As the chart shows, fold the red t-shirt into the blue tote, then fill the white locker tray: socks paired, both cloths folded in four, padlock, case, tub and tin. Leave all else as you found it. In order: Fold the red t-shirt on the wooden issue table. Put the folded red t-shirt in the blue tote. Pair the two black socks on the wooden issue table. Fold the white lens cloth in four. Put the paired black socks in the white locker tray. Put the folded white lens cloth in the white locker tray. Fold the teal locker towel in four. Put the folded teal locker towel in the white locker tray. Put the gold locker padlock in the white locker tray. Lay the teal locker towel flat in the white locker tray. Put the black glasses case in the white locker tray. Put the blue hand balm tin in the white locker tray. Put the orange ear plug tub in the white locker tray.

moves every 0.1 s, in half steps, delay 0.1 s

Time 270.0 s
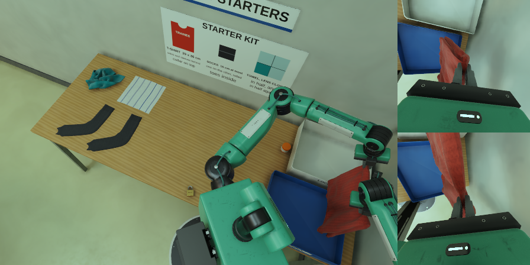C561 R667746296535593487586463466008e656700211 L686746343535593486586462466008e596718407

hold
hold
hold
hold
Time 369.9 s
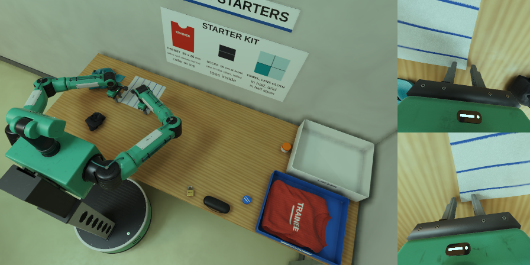C561 R424869489500600499540501592037e474792414 L371868514500600500460500408035e281803486

R501508498 L499508497
L501502498
R499502497
hold
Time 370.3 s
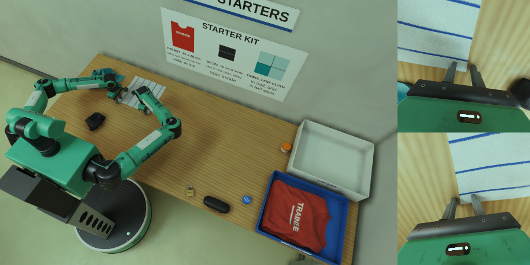C561 R424871489500600500540500592037e474793414 L370871514500600500460500408035e282804486

hold
R502502501500500500491 L502502501500500500493
R502502505500500500483e492498507 L503502504500500500485
R503502508e493498506 L504502506
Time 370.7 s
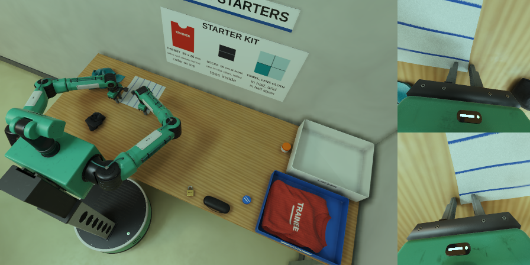C561 R425871490500600500540500592027e474793414 L371871514501600500460501408020e282804486

R504504506500500500490e493500506 L503502508499500502490
R504504506 L503502508499500502490
R506504507500500500496 L503502508500500500497
R504504506 L503502508
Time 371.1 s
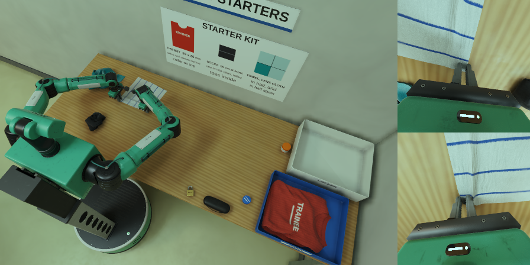C561 R425871492500600500540500592010e473792416 L372870516500600500460500408005e284804486

R505504504 L501502507
hold
hold
hold
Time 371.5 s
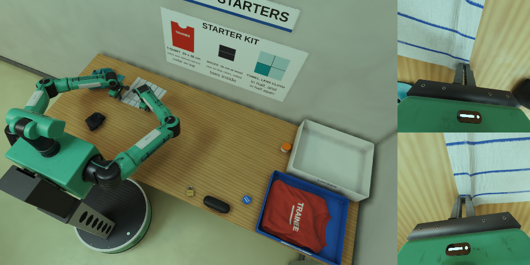C561 R426871493500600500540500592010e472792416 L372870517500600500460500408005e284804486

R501504498500500500495 L498502499500500500495
R501504498500500500495
hold
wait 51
L500496500
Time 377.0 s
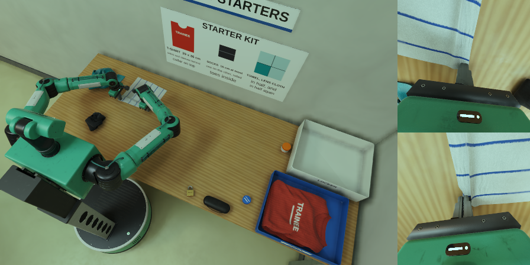C561 R426871493500600501540499592002e472792416 L372870517501600500460500408000e284804486

L499490502499500502520
L502480505
L505474509500500500526
L507478510
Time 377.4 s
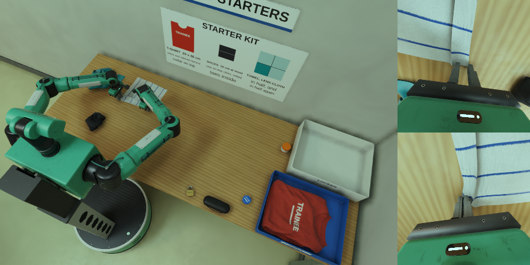C561 R426871493500600500540500592002e472792416 L372868518500600500460500408030e285803486

L505486509
L503492504
hold
hold
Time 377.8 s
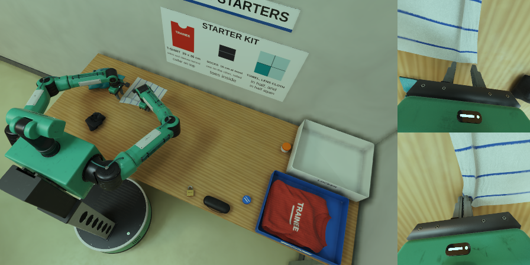C561 R426871493500600500540500592002e472792416 L373866520500600499460500408036e286802487

hold
L503500495
L508504488502500501496
L515510483
L516514479500500500500
L512518484
